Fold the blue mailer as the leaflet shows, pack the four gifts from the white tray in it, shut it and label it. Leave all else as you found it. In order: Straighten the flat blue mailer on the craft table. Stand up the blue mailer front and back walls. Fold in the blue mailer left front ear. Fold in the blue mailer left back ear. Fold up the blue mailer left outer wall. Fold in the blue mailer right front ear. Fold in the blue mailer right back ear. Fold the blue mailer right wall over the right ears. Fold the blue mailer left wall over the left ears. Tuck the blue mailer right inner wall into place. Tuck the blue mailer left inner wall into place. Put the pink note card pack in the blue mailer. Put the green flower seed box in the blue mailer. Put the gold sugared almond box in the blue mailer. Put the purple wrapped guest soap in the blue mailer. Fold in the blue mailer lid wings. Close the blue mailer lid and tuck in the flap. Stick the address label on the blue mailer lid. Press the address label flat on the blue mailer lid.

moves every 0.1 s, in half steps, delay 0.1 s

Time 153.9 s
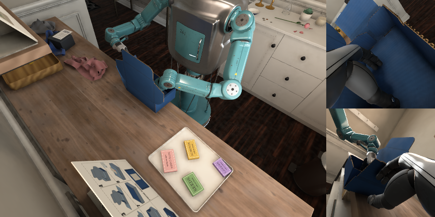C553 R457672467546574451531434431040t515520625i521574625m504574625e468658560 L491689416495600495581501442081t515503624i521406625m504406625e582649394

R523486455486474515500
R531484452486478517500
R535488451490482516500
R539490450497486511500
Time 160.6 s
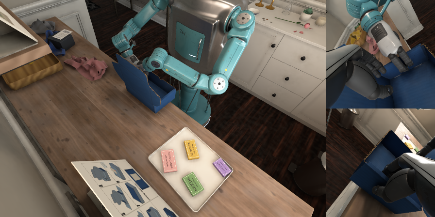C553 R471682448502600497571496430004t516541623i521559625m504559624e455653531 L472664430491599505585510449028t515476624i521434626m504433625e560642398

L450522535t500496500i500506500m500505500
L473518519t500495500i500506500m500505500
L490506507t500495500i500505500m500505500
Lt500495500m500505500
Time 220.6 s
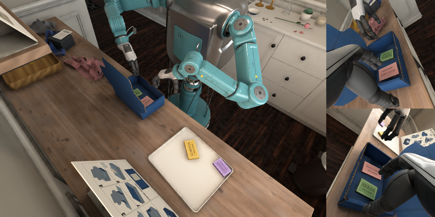C553 R465656441499600500543500410078t515500625i521593626m504593625e434614530 L510654400500600500591500458079t515500624i522406626m504406626e595633370

R499486549502516499500t500499500
R500496519m500501500
hold
hold
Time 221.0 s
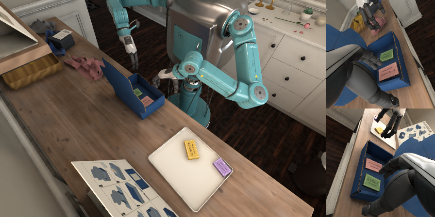C553 R465654447500600500536500407080t515499625i521594626m504594625e435613537 L510654400500600500591500458079t515500624i522406626m504406626e595633370

hold
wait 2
R501500497
hold
hold
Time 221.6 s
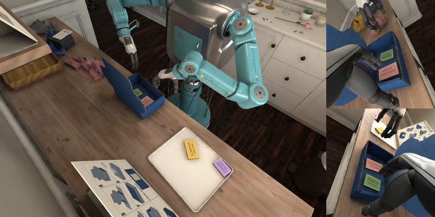C553 R465654447500600500536501407080t515499625i521594626m504594625e435613537 L510654400500600500591500458079t515500624i522406626m504406626e594633370

hold
B500502499
B499507498
B497514496
B496521494
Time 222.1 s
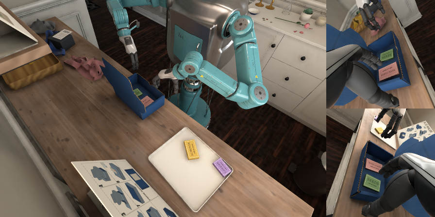C553 R466654446500600500536500407080t515499625i521594626m504594625e437613536 L511654399500600500591500458079t515500624i522406626m504406626e596633368

B495529491
B494535489
B493541487
B492547486
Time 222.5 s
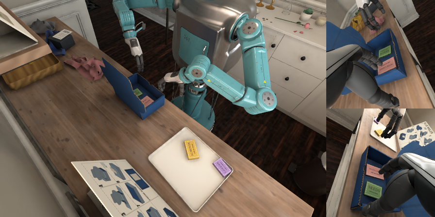C553 R476654441500600500533500406080t515499625i521594626m504594625e450613531 L519654392500600500589500455079t515500624i522406626m504406626e604633358

B491553484
B490557482
B489561481
B489564481
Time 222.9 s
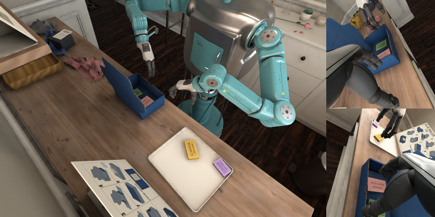C553 R492654431500600500528500404080t515499625i521594626m504594625e472613522 L533654380500600500587500451079t515500624i522406626m504406626e616633341

B489567480
B489569479
B488570478
B488570478
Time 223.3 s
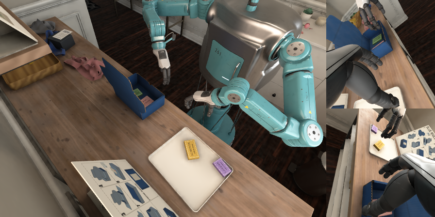C553 R512654417500600500522500403080t515499625i521594626m504594625e498613509 L549654364500600500584500445079t515500624i522406626m504406626e630633319

B488570478
B489569479
B489567480
B489564481
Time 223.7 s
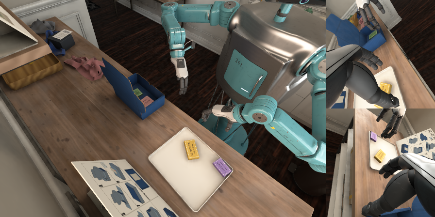C553 R532654401500600500516501401080t515499625i521594626m504594625e523613494 L565654346500600500580500440079t515500624i522406626m504406626e643633296

B490560481
B491556482
R498500501 B491552484
B492547486
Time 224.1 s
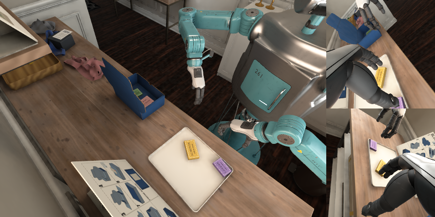C553 R547654387500600501510501401080t515499625i521594626m504594625e543613480 L577654330500600500576500436079t515500624i522406626m504406626e652633276

B493540488
B494534490
B495527491
B496520493
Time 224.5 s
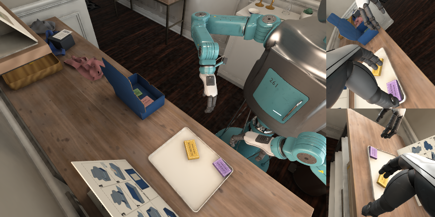C553 R557654377500600501507501400080t515499625i521594626m504594625e555613472 L585654319500600500574500433079t515500624i522406626m504406626e657633264

B497513496
B499506499
hold
hold
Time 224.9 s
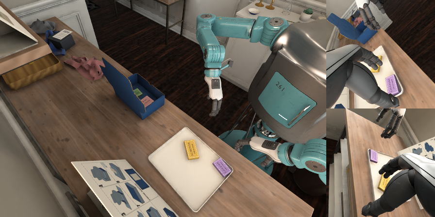C553 R560654374500600501506501400080t515499625i521594626m504594625e558613469 L587654316500600500573500432079t515500624i522406626m504406626e659633261

hold
hold
hold
hold
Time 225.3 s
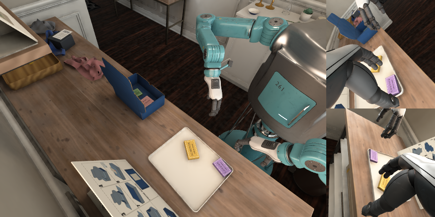C553 R559654374500600501506501400080t515499625i521594626m504594625e558613470 L587654316500600500574500432079t515500624i522406626m504406626e658633261

R494500527 L474508510500486500500
R488500554 L449516518500472500500
R485500570498502501500 L437520526500466500500
R485500564 L435520525500464500500
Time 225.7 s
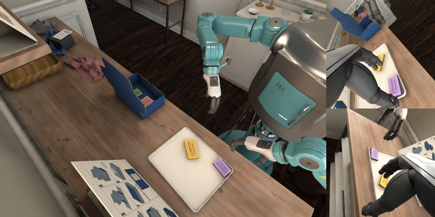C553 R558654382500600500505500400080t515499625i521594626m504594625e563612478 L580656318501600500582500442079t515500624i521406626m504406626e651636265

R491500538 L436520524500464500500
R496500514 L436520524498464501500
L436520524499466503500
L436520524499466503500
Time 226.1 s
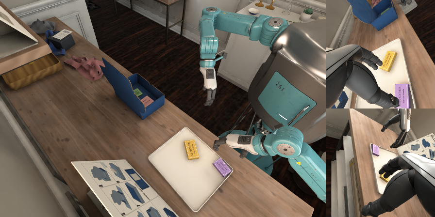C553 R556654389499600500505500400080t515499625i521594626m504594625e566611483 L567661324501600500594499465079t515500624i521406626m504406626e640639273

L436520524501464502500
L436520524500464500500
L436522523498464501500
L436520524499466503500
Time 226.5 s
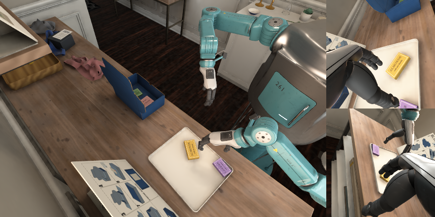C553 R556654389499600500505500400080t515499625i521594626m504594625e566611483 L554665329501600501599499490079t515500624i521406626m504406626e629641284

L438520524499466503500
L442520523500468500500
L462512514500478500500
L485504505
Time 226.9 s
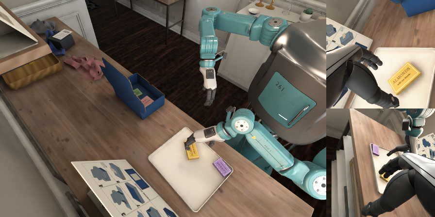C553 R556654389499600500505500400080t515499625i521594626m504594625e566611483 L541669334501600501599499513079t515500624i521406626m504406626e621641295

L497500499499498503500
hold
hold
hold
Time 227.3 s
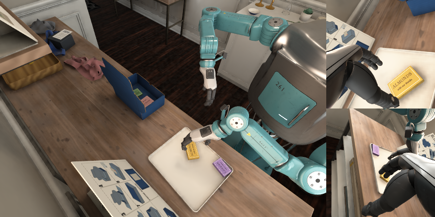C553 R556654389499600500505500400080t515499625i521594626m504594625e566611483 L541669334500600500599500515079t515500624i521406626m504406626e621641295

hold
hold
R501502502
hold
R500500500
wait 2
L496536514500498500500
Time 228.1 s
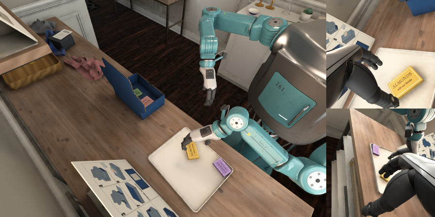C553 R556654389499600500505500400080t515499625i521594626m504594625e566611483 L541669334500600500599500515079t515500624i521406626m504406626e621641295

L492568528
L493572523500498500500
L496550508
L500534500
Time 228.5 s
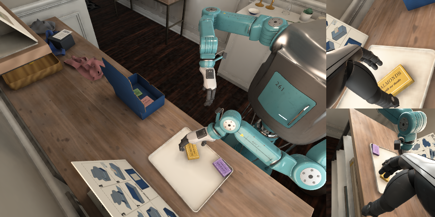C553 R556654389499600500505500400080t515499625i521594626m504594625e566611483 L539682337500600500599500516079t515500624i521406626m504406626e622646299

L502522499
L500518500
L500516500
L500514500
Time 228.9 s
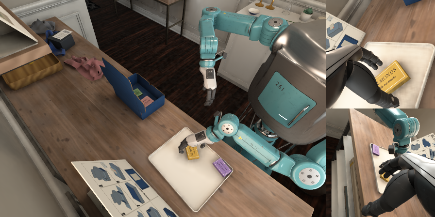C553 R556654389499600500505500400080t515499625i521594626m504594625e566611483 L539686337500600500599500516079t515500624i521406626m504406626e624648300

L500514500
L500510500
hold
hold
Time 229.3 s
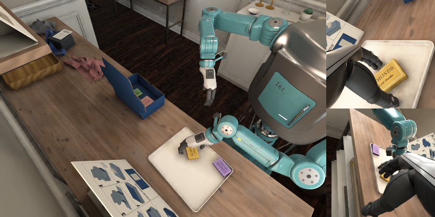C553 R556654389499600500505500400080t515499625i521594626m504594625e566611483 L539688337500600500599500516078t515500624i521406626m504407626e624648300

Lt500498500i500501500m500503500
Lt500495500i500504500m500505500
hold
Lt500496500i500504500m500505500
Lt500496500i500503500m500505500
Lt500496500i500504500m500505500
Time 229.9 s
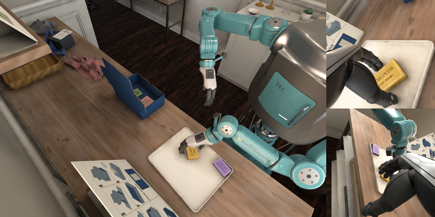C553 R556654389499600500505500400080t515499625i521594626m504594625e566611483 L539688337500600500599500516067t515495624i521411626m504413626e624648300

Lt500496500m500505500
Lt500496500i500504500m500505500
Lt500496500i500504500m500505500
Lt500496500i500504500m500505500
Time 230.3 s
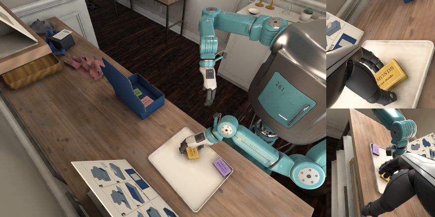C553 R556654389499600500505500400080t515499625i521594626m504594625e566611483 L539688337500600500599500516057t515490624i521416626m505419626e624648300

Lt500496500i500504500m500505500
Lt500496500i500505500m500505500
Lt500496500i500505500m500505500
Lt500501500i500505500m500501500
